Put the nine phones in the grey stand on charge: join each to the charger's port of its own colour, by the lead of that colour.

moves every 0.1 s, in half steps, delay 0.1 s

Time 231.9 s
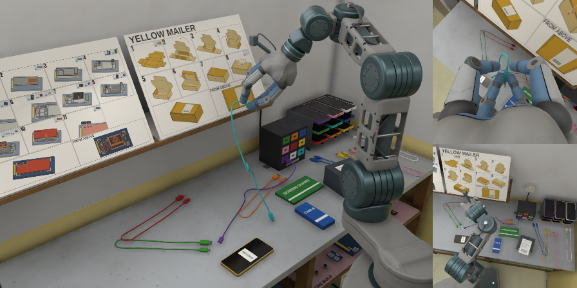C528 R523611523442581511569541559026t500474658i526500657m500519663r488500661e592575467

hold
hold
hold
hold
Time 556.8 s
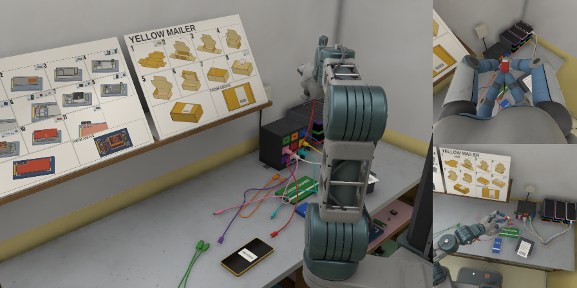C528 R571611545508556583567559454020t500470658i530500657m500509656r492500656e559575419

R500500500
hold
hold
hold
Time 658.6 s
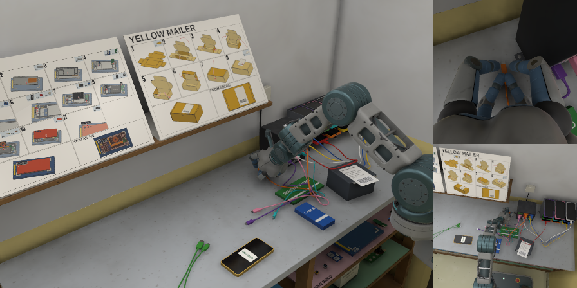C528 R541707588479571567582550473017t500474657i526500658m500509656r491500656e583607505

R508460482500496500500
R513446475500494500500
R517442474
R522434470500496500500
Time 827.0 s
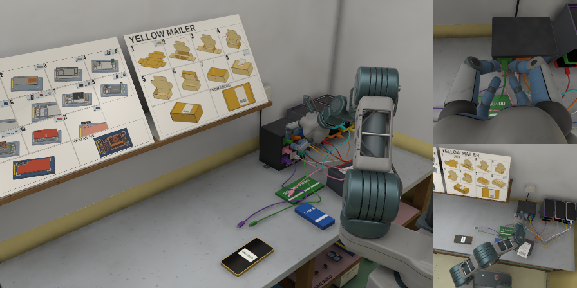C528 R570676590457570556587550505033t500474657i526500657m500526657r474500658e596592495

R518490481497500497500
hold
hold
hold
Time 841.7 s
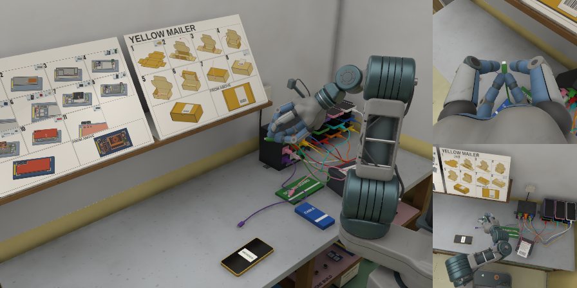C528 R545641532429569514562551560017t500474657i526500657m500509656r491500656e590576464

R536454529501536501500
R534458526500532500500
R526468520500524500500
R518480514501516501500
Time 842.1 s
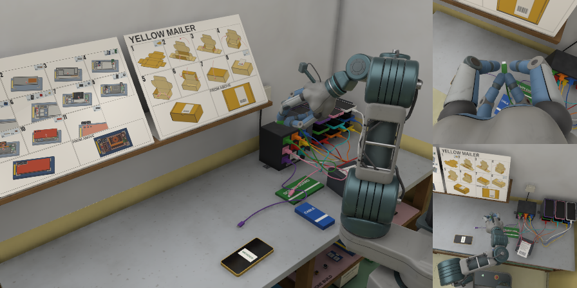C528 R553631539435569532575551542017t500474657i526500657m500509656r491500656e589575457

R508490506501508501500
R501496501
hold
hold
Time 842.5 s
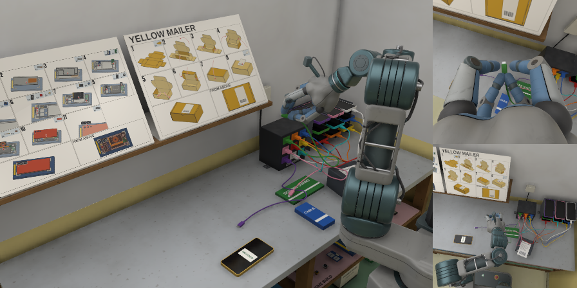C528 R555629541437568537578552536017t500474657i526500657m500509656r491500656e588575455

hold
hold
B495500500
R500500500 B485500500
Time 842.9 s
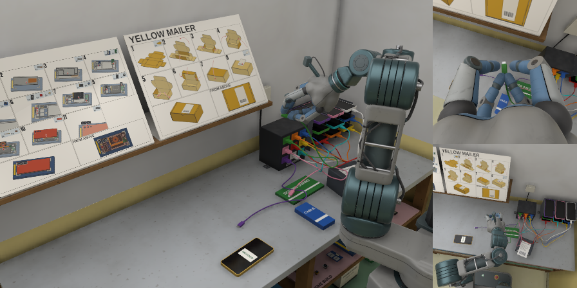C528 R555629541437568537577552536017t500474657i526500657m500509656r491500656e588575455

B471500500
B459500500
B450500499
B445500499
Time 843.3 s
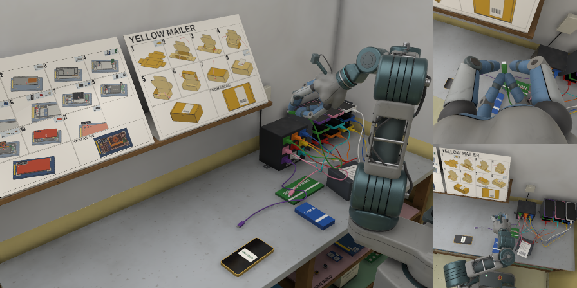C528 R564629549437568537578552536017t500474657i526500657m500509656r491500656e597575463

B442500500
B442500500
B445500500
B452500500
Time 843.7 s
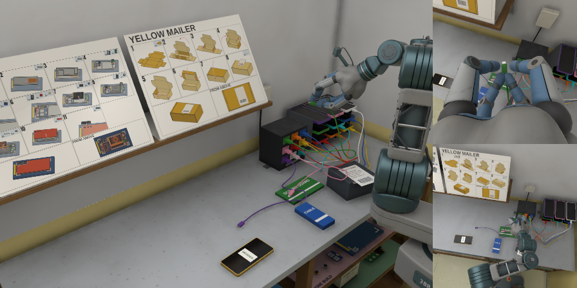C528 R583629566437568537577552536017t500474657i526500657m500509656r491500656e616575480

B462500500
B474500500
B488500500
hold
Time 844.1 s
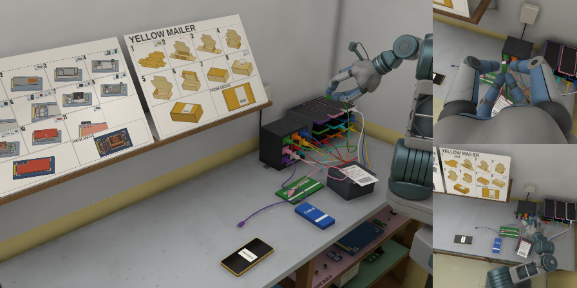C528 R597629578437568537577552536017t500474657i526500657m500509656r491500656e629575491

hold
hold
hold
hold
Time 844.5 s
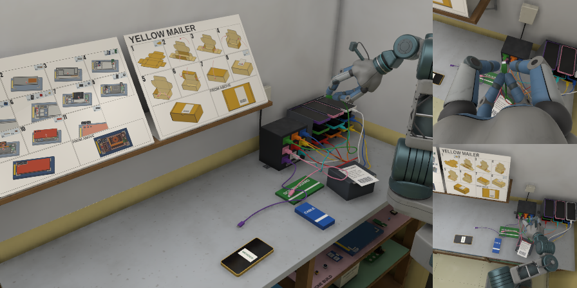C528 R597629578437568537577552536017t500474657i526500657m500509656r491500656e630575491

hold
hold
hold
hold
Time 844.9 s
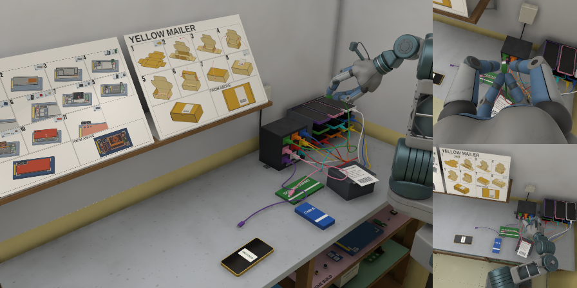C528 R597629578437568537577552536017t500474657i526500657m500509656r491500656e630575491

R511512512500506500500
R524524524500512500500
R536538538499518499500
R544548547499522499500
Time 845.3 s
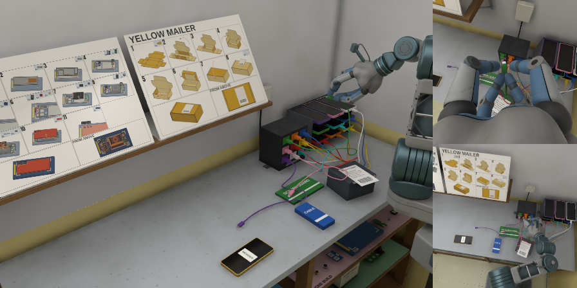C528 R599631580439568540579552533017t500474657i526500657m500509656r491500656e630575492

R548554554500526497500
R549558555499526496500
R543562555497522497500
R539566556496518496500
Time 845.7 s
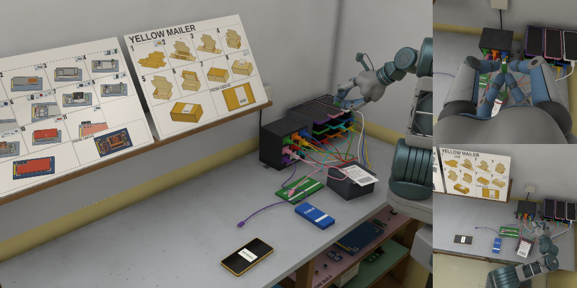C528 R609642591447569549584551518017t500474657i526500657m500509656r491500656e632576497

R534568553495512494500
R527568548495508494500
R524568548495506494500
R521570548493506493500
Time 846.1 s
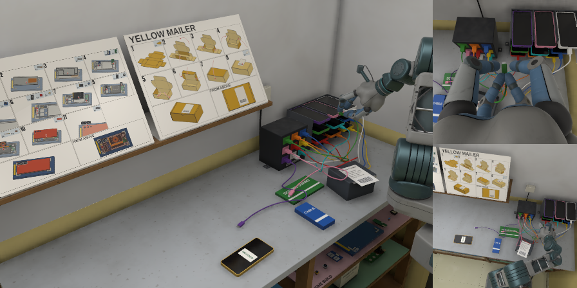C528 R617657603454573550587549508017t500474657i526500657m500509656r491500656e637579509

R518570548493504493500
R518568548495504494500
R507570544496504496500
R493570541499502496500
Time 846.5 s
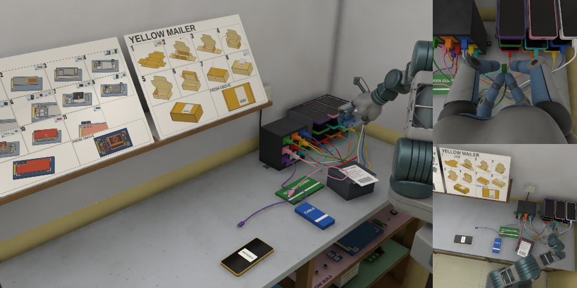C528 R621672613459578548589545503017t500474657i526500657m500509656r491500656e640585523

R484558533
R483542526
R488526516500502500500
R491514508
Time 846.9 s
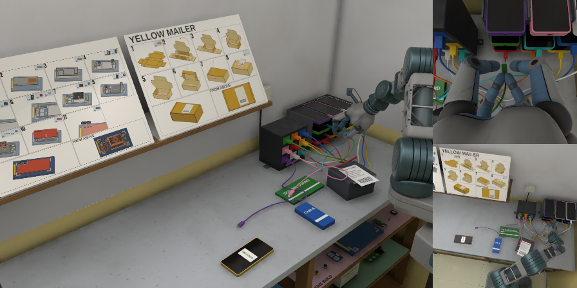C528 R619685620461579547590543502017t500474657i526500657m500509656r491500656e641591533

R496506504
hold
hold
hold
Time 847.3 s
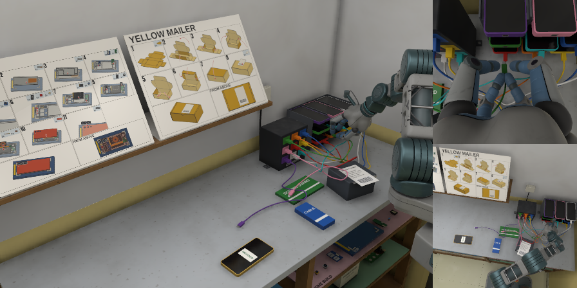C528 R618687621461579548590543501017t500474657i526500657m500509656r491500656e640593534

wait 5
R494502508505502503500
R488504516511504509500
R485506519512506511500
R486504520514508509500
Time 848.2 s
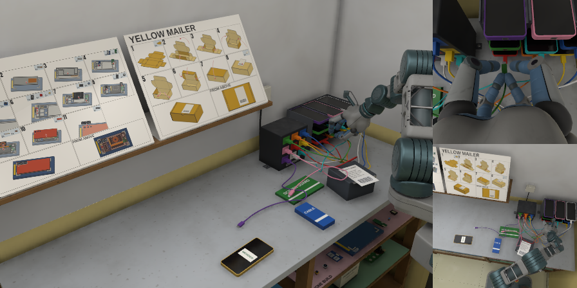C528 R616687623460576551589546502017t500474657i526500657m500509656r491500656e640594535

R486504518511506506500
R488502513507502505500
R491500511
R495500507
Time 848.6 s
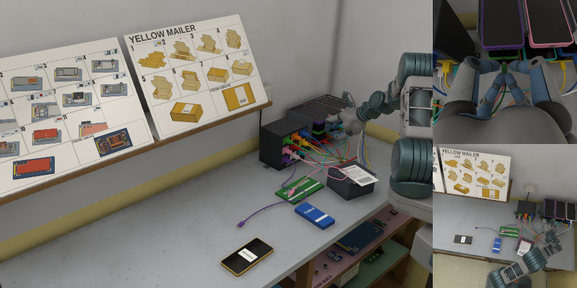C528 R613688627458570558586550502017t500474657i526500657m500509656r491500656e640596537

R496500504
R496500504
hold
hold
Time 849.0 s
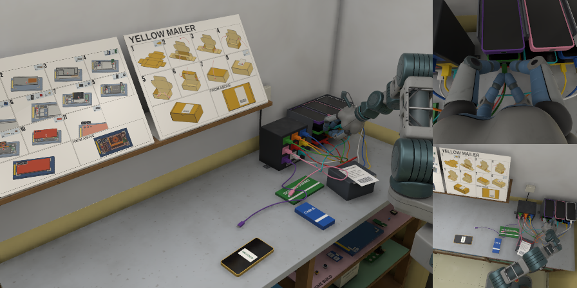C528 R612688628458570558586551502016t500474657i526500657m500509655r491500655e639597538

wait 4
R497500503
R496500504
hold
hold
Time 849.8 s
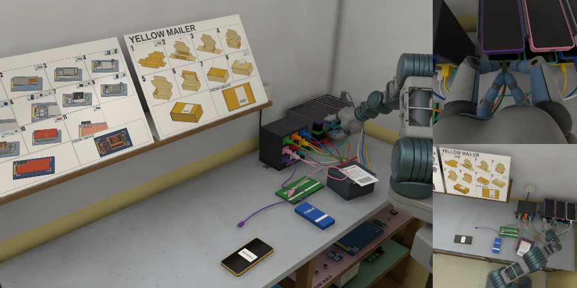C528 R612688629458570558586551502016t500474657i526500657m500509655r491500655e639597538

hold
Rm500482488
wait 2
R494498505
hold
R493500507
R493500507
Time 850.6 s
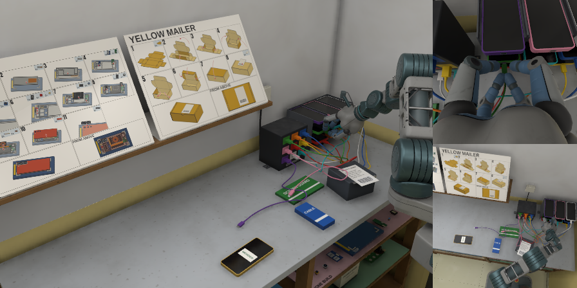C528 R612688629458570558586551502016t500474657i526500657m500509655r491500656e639597538

hold
hold
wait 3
R490500509
R488500511
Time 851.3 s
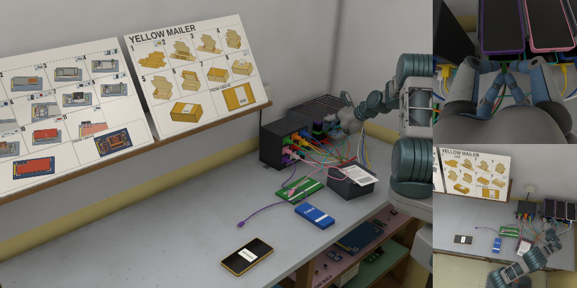C528 R612688629458570558586550502016t500474657i526500657m500509655r491500655e639597538

R487498512
R485498513
R487500512
R490500509
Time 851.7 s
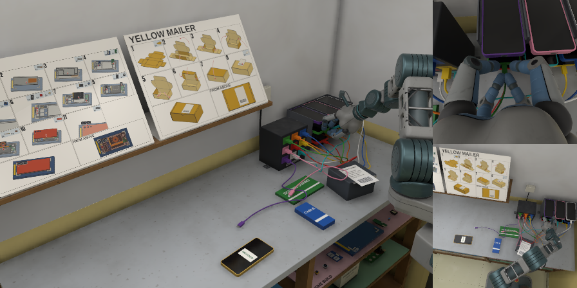C528 R611688630458570557586550502016t500474657i526500657m500509655r491500655e638597538

Rm500482488
hold
hold
R493500507t500501500i499500500m500520502r480500502
R494500502m500523502r477500502
